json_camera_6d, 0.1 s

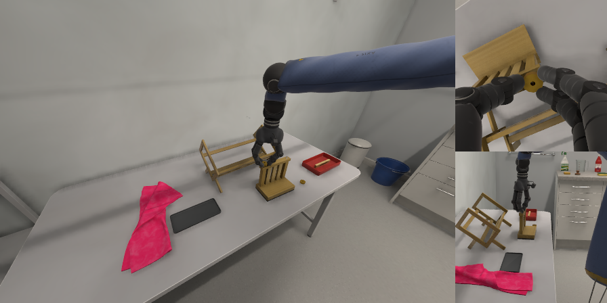R 173 46 699, 0 84 54, -100 -3 4, 15, tips 0 -20 175, 15 17 177, -15 18 177. Base. Camera 597, 0 -84 -54
{"arm": {"position": [0.173, 0.046, 0.699], "rotation": [-0.051, 0.538, -0.841, -0.999, -0.027, 0.044], "gripper": 0.015, "thumb": [0.000, -0.020, 0.175], "index": [0.015, 0.017, 0.177], "middle": [-0.015, 0.018, 0.177]}, "base": [0.000, 0.000, 0.000]}

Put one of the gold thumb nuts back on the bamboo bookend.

{"arm": {"position": [0.173, 0.047, 0.698], "rotation": [-0.421, 0.490, -0.764, -0.907, -0.225, 0.355], "gripper": 0.001, "thumb": [0.000, -0.015, 0.173], "index": [0.015, 0.015, 0.176], "middle": [-0.015, 0.013, 0.176]}, "base": [0.000, 0.000, 0.000]}
